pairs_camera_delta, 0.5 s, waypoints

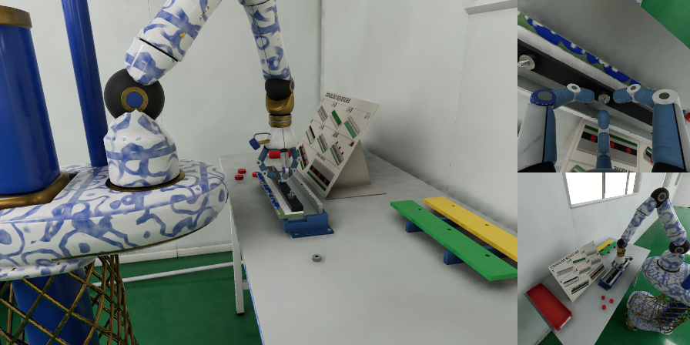R 62 18 1017, 3 95 30, -17 -29 94, 30, tips 0 -23 133, 20 11 133, -20 11 132. Base. Camera 406, -4 -95 -30

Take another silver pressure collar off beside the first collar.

position x=+0 y=+15 z=+4 grip=+1 thumb thumb_x=+0 thumb_y=+0 thumb_z=+0 index index_x=-1 index_y=+0 index_z=+0 middle middle_x=+0 middle_y=+0 middle_z=+0 | base forward=+0 left=+0 turn_left=+0.0
